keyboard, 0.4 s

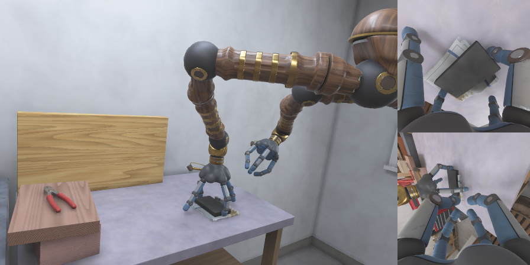R 294 351 1224, -57 68 -45, 82 49 -29, 30, tips 0 -25 179, 25 0 179, 0 25 179, -25 0 179. L 108 477 1072, 1 100 -1, -57 2 82, 144, tips 0 83 179, 130 0 170, 0 -81 179, -123 0 174. Camera 1385, 2 16 99, 99 -11 0

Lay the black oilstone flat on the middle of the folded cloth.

R> x1 L> z20 thumb 0 14 -1 index 7 0 -7 middle 1 -20 -1 ring -13 0 -11
